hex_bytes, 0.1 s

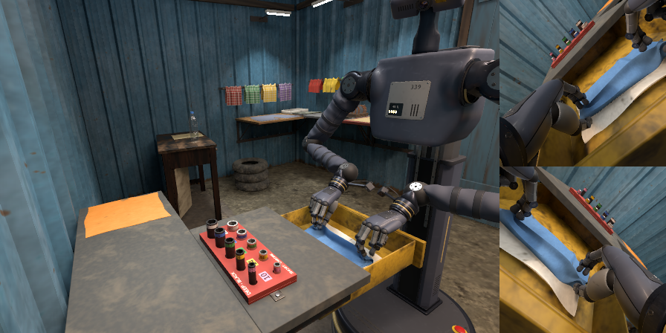R 223 474 822, -30 94 -18, -71 -34 -61, 23, tips 15 28 124, 24 65 125, 6 66 125, -10 40 66, -21 39 59. L 317 476 662, -30 94 -17, 89 34 30, 23, tips 15 -28 124, 24 -66 125, 6 -65 125, -10 -40 66, -22 -40 59. Base. Camera 1207, -2 29 96, 100 5 0

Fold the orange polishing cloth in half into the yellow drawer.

7F87F97F18187F27FAC3880080080080080080080080080080080080080080080080B8067F27EE8157FAC47800800800800800800800800800800800800800800800800800800
